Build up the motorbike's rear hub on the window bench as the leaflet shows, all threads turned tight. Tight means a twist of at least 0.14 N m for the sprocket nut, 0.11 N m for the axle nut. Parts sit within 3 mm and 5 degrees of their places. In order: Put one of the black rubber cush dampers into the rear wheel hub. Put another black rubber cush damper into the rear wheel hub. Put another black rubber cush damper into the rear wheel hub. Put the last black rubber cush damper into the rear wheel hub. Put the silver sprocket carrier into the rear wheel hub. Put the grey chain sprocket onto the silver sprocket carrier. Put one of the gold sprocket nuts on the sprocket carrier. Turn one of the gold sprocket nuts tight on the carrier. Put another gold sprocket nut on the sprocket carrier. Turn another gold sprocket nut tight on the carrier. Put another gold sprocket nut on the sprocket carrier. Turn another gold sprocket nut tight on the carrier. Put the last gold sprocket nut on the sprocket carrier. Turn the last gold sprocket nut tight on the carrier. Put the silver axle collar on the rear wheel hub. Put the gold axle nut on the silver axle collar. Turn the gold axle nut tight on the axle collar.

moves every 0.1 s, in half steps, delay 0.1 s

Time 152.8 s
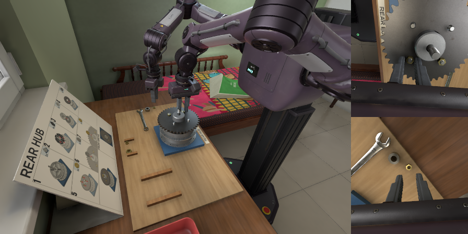C538 R472622444500600500524500597024e510524501 L505608401500600500412500453018e541513340

L502498498500478500500
hold
hold
hold
hold
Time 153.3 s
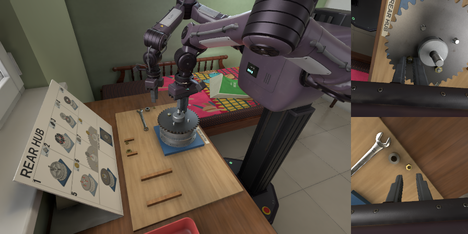C538 R472622444500600500524500597024e510524501 L505608401500600500417500444012e541514340

L504498500500546500500
L506498501500594500500e508476515
L508498501500608500500
L508498499500604502500e512472517
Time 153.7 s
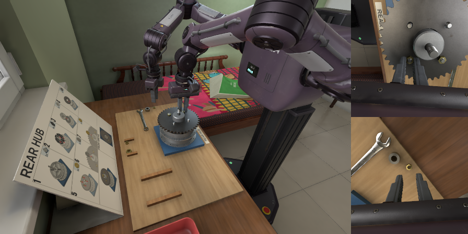C538 R472622444500600500524500597024e510524501 L506608401501600500400501497012e543510342

L506498499500578502500e512476513
L506498497500550500500
L504498498500538500500
L504498498500536500500
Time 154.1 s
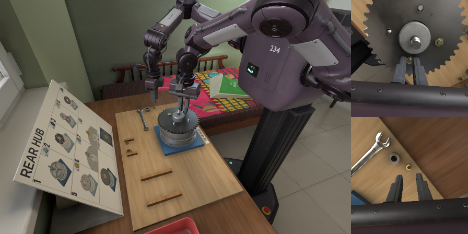C538 R472622444500600500524500597024e510524501 L506608401500600500410500543012e545506344

L504498498500536500500
L504498498500540500500
L506498497500566500500e510482515
L506498497500588500510
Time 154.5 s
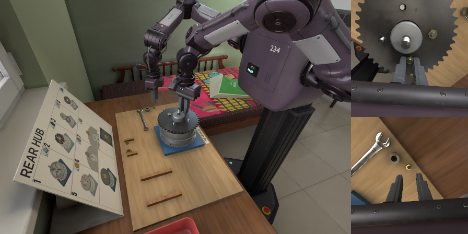C538 R472622444500600500524500597024e510524501 L507608401501600500432500573012e546503345

L506498497500576502506
L504498498500550502500
L504498498500538500500
L504498498500536500500e506490513
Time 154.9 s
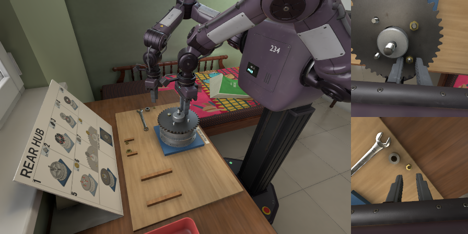C538 R472622444500600500524500597024e510524501 L507608400500600500471500596022e549500347

L502498498500536500500
L502500498500524500500
L502500500500472500500
L502498502500418500500
